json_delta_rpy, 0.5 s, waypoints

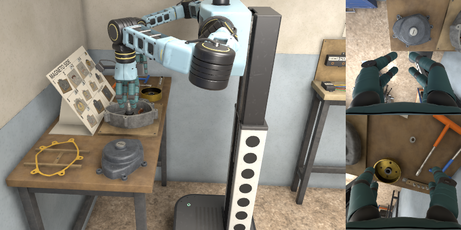R 417 -342 985, 0 0 -100, 32 -95 0, 112, tips 19 -66 131, 19 66 131, -19 66 131, -19 -66 131. L 344 319 1107, 0 0 -100, 0 -100 0, 23, tips 19 19 131, 19 -20 131, -19 -20 131, -19 20 131. Base. Camera 157 1164 1520, 5 -88 -47, -100 -6 0

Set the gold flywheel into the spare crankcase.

{"right": {"position": {"x": -61.2, "y": 48.2, "z": -24.9}, "rotation": {"roll": 0.4, "pitch": -0.1, "yaw": 11.8}, "index": {"index_x": 0.0, "index_y": -0.4, "index_z": -0.5}, "middle": {"middle_x": 0.0, "middle_y": -0.4, "middle_z": -0.2}, "ring": {"ring_x": 0.0, "ring_y": 0.4, "ring_z": -0.2}}, "left": {"position": {"x": 0.1, "y": 0.0, "z": 0.1}, "rotation": {"roll": -0.1, "pitch": 0.0, "yaw": 0.0}, "index": {"index_x": 0.0, "index_y": 0.1, "index_z": 0.0}, "middle": {"middle_x": 0.0, "middle_y": 0.3, "middle_z": -0.7}, "ring": {"ring_x": 0.0, "ring_y": 0.5, "ring_z": 0.0}}}
